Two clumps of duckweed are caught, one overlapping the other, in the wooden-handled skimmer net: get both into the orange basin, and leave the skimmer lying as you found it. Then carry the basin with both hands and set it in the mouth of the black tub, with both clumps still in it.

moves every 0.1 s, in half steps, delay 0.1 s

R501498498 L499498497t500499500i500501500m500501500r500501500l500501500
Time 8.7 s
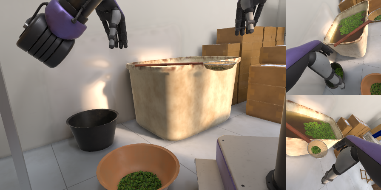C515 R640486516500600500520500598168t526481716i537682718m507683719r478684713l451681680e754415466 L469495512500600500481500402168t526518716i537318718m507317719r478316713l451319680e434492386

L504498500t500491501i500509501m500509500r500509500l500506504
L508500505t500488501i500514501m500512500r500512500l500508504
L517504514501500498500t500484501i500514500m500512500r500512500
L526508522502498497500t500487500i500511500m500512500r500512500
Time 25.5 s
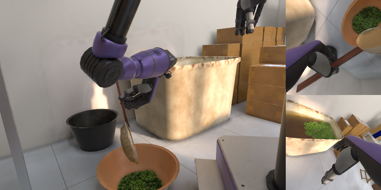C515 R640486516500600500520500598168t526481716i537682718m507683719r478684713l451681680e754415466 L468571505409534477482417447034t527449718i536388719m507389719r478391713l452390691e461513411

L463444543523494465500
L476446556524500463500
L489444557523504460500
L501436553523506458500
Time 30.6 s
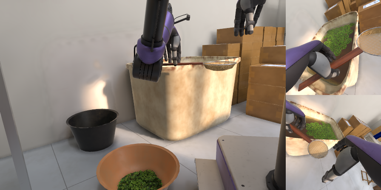C515 R638488514498600501515499599156t526491717i537672720m507674719r478675713l451674684e755418465 L556526567507600498472500404060t526461718i537374720m507375719r478374713l451370691e506518444

R446552465508468513500t500513500i500489500m500488500r500488500l501491504 L487444494500496500500m500499500
R440558461509464515500t500512500i500489500m500488500r500488500l501491504e530560476 L470444488500490500500
R435562460509462515500t500513500i500489500m500488500r500488500l500490504e528560475 L444452483503484499500
R435560460511462516500t500512500i500489500m500488500r500488500l500490503e530564472 L420464477503476499500
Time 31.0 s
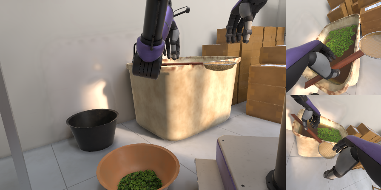C515 R626500508490599505490494599127t526506718i537658720m507659719r478660713l452664688e758427463 L552515566507600500476501403062t527462718i537374719m507374719r478373713l451369691e504517446

R437560462510464518500t500511500i500489500m500488500r500488500l500490502e531570467 L400480471504470498500
R437560462510464518500t500510500i500489500m500488500r500488500l500488501e529570466 L391494470504466498500
R437560461509462520500t500510500i500489500m500488500r500488500l500488500e527568465 L385506471503464499500
R437562462509462520500t500510500i500488500m500488500r500488500l500489500e522566466 L384516473502462501500
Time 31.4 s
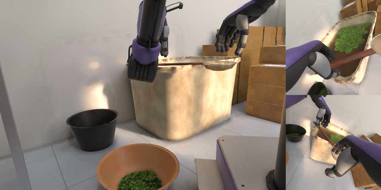C515 R611512501479598507463485592098t526520718i537644720m507644719r478644713l452648691e761439458 L531511561510599507499507400062t527462718i537374719m507374719r478373713l451369691e499521435

R438562463509464520500t500509500i500488500m500488500r500488500l500489500e516566468 L388528475502460501500
R437560464511464519500t500509500i500490500m500495500r500495500l500490500e510564470 L388534478503460502500
R438562463510464518500t500508500m500495500r500495500l500496500 L390544482504462505500
R437562464509464520500t500501500m500499500r500497500l500497500 L392552483504460505500
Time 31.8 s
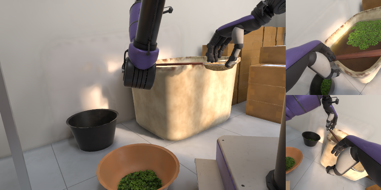C515 R597526493468594506440475576074t526531718i537630720m507632719r478632713l452634691e761449455 L508516556509599513528510404062t527462718i537374719m507374719r478373713l451369691e497525421

R436560466509464520500t501509499i500493499m500494499 L397558483505460503500
R439562465510464518500t500501500i500498500m500499500 L398560484507460504500
R438560467510466518500t500509499i500495499m500497500 L400566485507460504500e512512453
R435562468510466518500t499498500i500503500m500501500 L403568485507460504500e487504454
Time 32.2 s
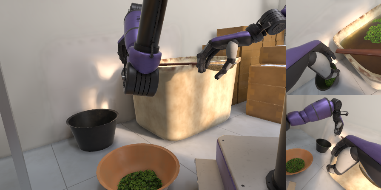C515 R582539485457590500424464554063t527537717i537625719m507628719r478629713l452633691e755456455 L486528554504598519553513417062t527462718i537374719m507374719r478373713l451369691e499529408

R435562468510466518500i500503500 L403570485507460504500e491504459
R435562468509464515500m500501500 L404572486508460505500e506504468
R436562466509466515500 L407574485508460505500e490500472
R434560469510466514500 L410572485508460505500e496500481
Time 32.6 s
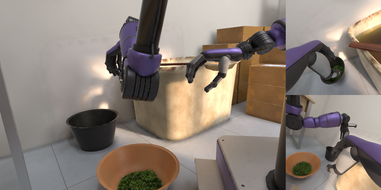C515 R568552478447585492417451528066t526536717i537628719m507628719r478629713l452633691e741461459 L465543552498597524575517436062t527462718i537374719m507374719r478373713l451369691e497529399

R435564468509466513500 L417564482507464504500e504502491
R434562469508466513500 L430554486507470504500e504502500
R432562468510466511500 L450540489505478503500e495500504
R432560468510466511500e376556486 L469524492502486504500e490496508
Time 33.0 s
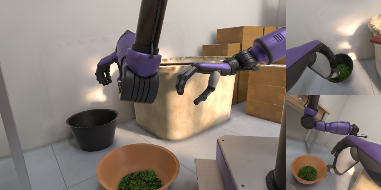C515 R553565471441579481420441501066t526536717i537628719m507628719r478629713l452633691e718469462 L449556549491596528588521457062t527462718i537374719m507374719r478373713l451369691e496530396

R436554473511470509500e384564470 L484510495501492503500e492496512
R447548475510476507500e395564463
R461532482508486503500e425546468 L498500499499500502500
R479520489506494499500e454528480
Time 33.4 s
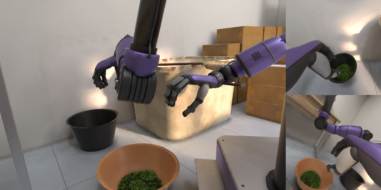C515 R541576465440575471428434479066t526536717i537628719m507628719r478629713l452633691e695481455 L446558549489595528590522461062t527462718i537374719m507374719r478373713l451369691e495529395

R491508496504500498500
hold
hold
L501498498
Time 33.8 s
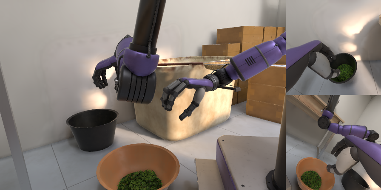C515 R539578464441576471428435477066t526536717i537628719m507628719r478629713l452633691e694481455 L446558549489595528589522461062t527462718i537374719m507374719r478373713l451369691e495529395

hold
hold
R501496498
hold
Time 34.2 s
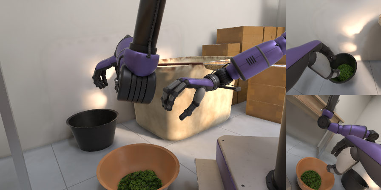C515 R539578464441576472428435477066t526536717i537628719m507628719r478629713l452633691e694481455 L446558549488595528589522461062t527462718i537374719m507374719r478373713l451369691e495529395

hold
hold
R499500497 L498500499
R499508497e489526491 L499510497e529516518
R500522496e494542491 L499522497e548534522
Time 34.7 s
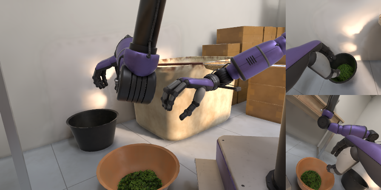C515 R539578464441576472428435477066t526536717i537628719m507628719r478629713l452633691e694482455 L445559549488595528589522461062t527462718i537374719m507374719r478373713l451369691e497530396

R500536496e497556493 L502538497e551546521
R499540497499500502500e497564493 L499544497e547550519
R500548496e491568492 L500550496e549552520
R499552497e493566493 L499552497e545550519
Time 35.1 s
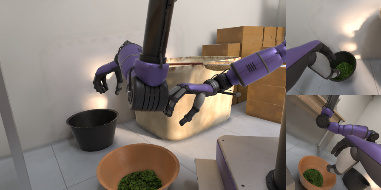C515 R539588463441576471428435477066t526536717i537628719m507628719r478629713l452633691e696494454 L446568548489596527589521460062t527462718i537374719m507374719r478373713l451369691e506540397

R498548499e493564496 L499550497501498503500e536548518
R499540497e496558500 L501542498e529546518
R501536498e499554502 L501538498e524544518
R501538498e499554502 L498538499500500500500e524544518
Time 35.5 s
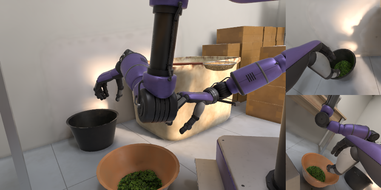C515 R539598463441575471428435477066t526536717i537628719m507628719r478629713l452633691e697505455 L446579548488596527589522461062t527462718i537374719m507374719r478373713l451369691e512550398

R501542498e497556501 L499542497e524544518
R499540497499500502500e497556501 L501540498e521544516
R500538500e497556501 L501538498e521544516
R500536500e501554503 L498536499e520544517
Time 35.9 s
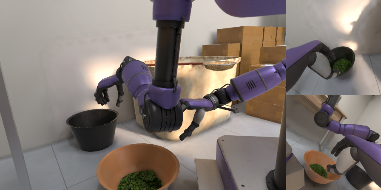C515 R539607462441575471428434477066t526536717i537628719m507628719r478629713l452633691e698516456 L446588548489596527589522461062t527462718i537374719m507374719r478373713l451369691e516560400

R500540500e501554503 L499542497e519546515
R499542497e499558502 L500542500e521546516
R501540498500500500500e499556502 L500540500e522546517
R500538500e501554503 L500536500e521544516
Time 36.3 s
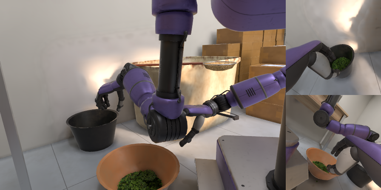C515 R539616462441575471428434477066t526536717i537628719m507628719r478629713l452633691e700526458 L445597548489596527589521461062t527462718i537374719m507374719r478373713l451369691e520570402

R500538500e499554502 L500538500e522544517
R500538500e501554503 L500536500e522544517
R501538503e501554503 L500538500e526544519
R501534503e501552506 L501532503e529544521
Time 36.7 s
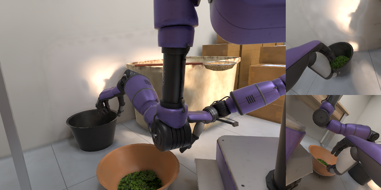C515 R539624463441575471428435477066t526536717i537628719m507628719r478629713l452633691e702536460 L445605548489596527589521461062t527462718i537374719m507374719r478373713l451369691e525579404

R501526503e506548509 L501526503502498501500e528544523
R501516503503500499500e507538507 L501514503e528534523
R502504504 L501502503502500501500e526516522
L501494503e517500514
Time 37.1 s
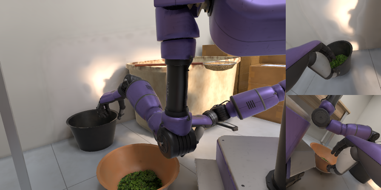C515 R539628464441576472428435477066t526536717i537628719m507628719r478629713l452633691e705543463 L446609549489595528589522461062t527462718i537374719m507374719r478373713l451369691e530586407

hold
hold
hold
L498506499t500495500i500503500m500504500r500504500l500503500e490502501
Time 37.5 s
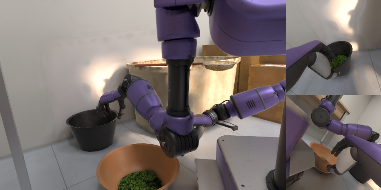C515 R539628464441576472428435477066t526536717i537628719m507628719r478629713l452633691e704542463 L446609549488595528589522461062t527462718i537374719m507374719r478373713l451369691e531585408

L497514501t500494500i500505500m500505500r500506500l500505500e476500494
L493530500t500494500m500505500e459500483
L492540502t499495500i500505500m500505500r500506500l500505500e446498477
L489548502501498498500t499495500i500504500m500505500r500506500l500505500e440498475
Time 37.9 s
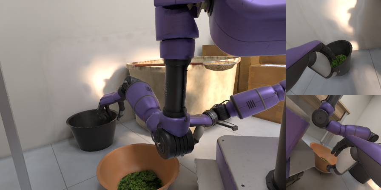C515 R539628464441576472428435477066t526536717i537628719m507628719r478629713l452633691e704542463 L445614549488595528589523461050t527455718i537379719m507379719r478379713l451375691e523585404

L490546501t500495500i500505500m500505500r500506500l501505500e442496479
L493532500t500495500i500505500m500505500r500506500l501506500e453494484
L496520500t500495500i500505500m500505500r500506500l500506500e465494492
Lt500495500i500505500m500505500r500506500l500505500e479496499
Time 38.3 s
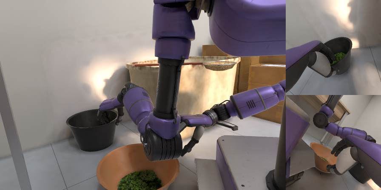C515 R539628464441576472428435476066t526536717i537628719m507628719r478629713l452633691e704542463 L443622550488595528590522462037t526449718i537386719m507386719r478388713l452382691e513584399

L498502499t500495500i500505500m500505500r500506500l500505500
Lt500495500i500505500m500505500r500506500l500506500
Lt500495500i500505500m500505500r500506500l500501500
Lt500495500i500505500m500505500r500506500
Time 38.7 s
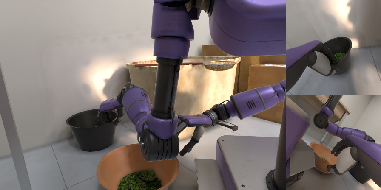C515 R539628464441576472428435477066t526536717i537628719m507628719r478629713l452633691e704542463 L443622550488595528590522462024t527443718i537392719m507392719r478395713l452386692e512584399

Lt500495500i500505500m500505500r500506500
Lt500495500i500505500m500505500r500506500
Lt499495500i500505500m500505500r500506500
Lt499495500i500505500m500505500r500501499
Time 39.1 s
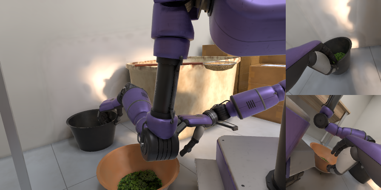C515 R539628464441576472428435477066t526536717i537628719m507628719r478629713l452633691e704542463 L443622550488595528590522462012t527437718i537398719m507399720r478401714l452385691e512584399

Lt500495500i500505500m500505500
Lt500495500i500505500m500506500
Lt500494500i500505500m500506500
Lt500500499i500506500m500500499
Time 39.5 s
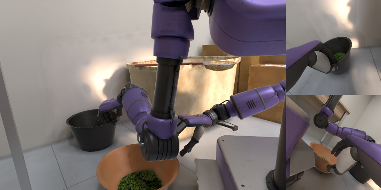C515 R539628464441576472428435477066t526536717i537628719m507628719r478629713l452633691e704542463 L443622550488595528590522462002t526433719i537404720m507404720r478400713l452385691e512584399

Lt501493497i500502499m500503498l500501500
Lt502482494i499506497m500506497r501502499l500502499
Lt503473491i499511495m500509497r501503499
Lt503470489i499513495m500509496r501504499l500502500
